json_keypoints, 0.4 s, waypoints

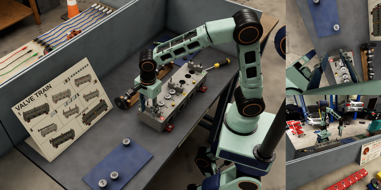R 426 125 187, -1 -1 -100, 95 -30 -1, 46. Base. Camera 168 914 1140, 24 -66 -72, -94 -34 0
{"arm": {"points": [427.8, 126.2, 307.3, 394.8, 135.4, 187.7, 457.2, 115.6, 186.9]}, "base": [0.0, 0.0, 0.000]}

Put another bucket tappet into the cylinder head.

{"arm": {"points": [459.5, 262.4, 263.8, 427.1, 272.5, 144.1, 489.5, 252.8, 143.5]}, "base": [0.0, -0.1, 0.000]}
